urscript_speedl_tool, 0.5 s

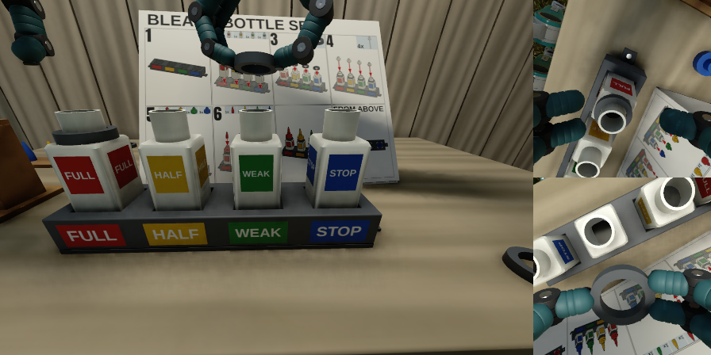R -12 -19 229, -9 98 -16, -93 -2 36, 37, tips 0 -28 129, 12 25 130, -12 26 131. L -202 -25 171, 1 100 -1, -38 1 92, 52, tips 0 35 132, 12 -34 133, -12 -34 133. Base. Head 0 25. Camera 147, 0 42 91, 100 0 0

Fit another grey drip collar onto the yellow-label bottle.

speedl(in_tool([0.000, 0.000, 0.000, 0.00, 0.00, 0.00]), a=5) # right
rq_move(210) # right
set_thumb([0.000, 0.000, 0.000]) # right
set_index([0.000, 0.000, 0.000]) # right
set_middle([0.000, 0.000, 0.000]) # right
speedl(in_tool([0.000, 0.000, 0.000, 0.00, 0.00, 0.00]), a=5) # left
rq_move(149) # left
set_thumb([0.000, 0.000, 0.000]) # left
set_index([0.000, 0.000, 0.000]) # left
set_middle([0.000, 0.000, 0.000]) # left
set_base([-0.053, 0.173, -0.410])
set_head([0.00, 0.00])
